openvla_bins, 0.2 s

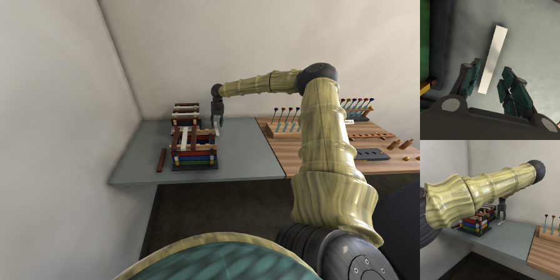R 48 -117 989, 0 75 66, 100 -6 7, 46. Base. Head -26 41. Camera 624, 0 -75 -66

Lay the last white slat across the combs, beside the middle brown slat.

128 132 132 128 127 127 104 128 128 128 128 128
